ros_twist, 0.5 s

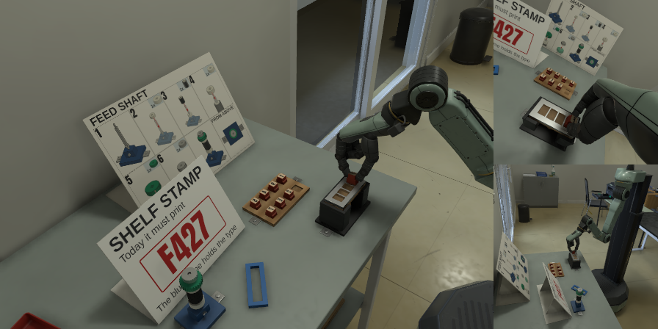R 576 15 102, -1 17 -98, 90 -43 -8, 4, tips 20 40 148, 22 72 149, 8 54 76, -14 52 68. Camera 584 774 749, 25 -73 -64, -96 -27 -7

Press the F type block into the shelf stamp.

twist: {linear: {x: -0.002, y: 0.011, z: -0.014}, angular: {x: -0.34, y: -0.07, z: 0.00}}
gripper: {position: 0.000}
thumb: {thumb_x: 0.000, thumb_y: 0.000, thumb_z: 0.000}
index: {index_x: 0.000, index_y: 0.000, index_z: 0.000}
middle: {middle_x: 0.000, middle_y: 0.000, middle_z: 0.000}
ring: {ring_x: 0.000, ring_y: 0.000, ring_z: 0.000}
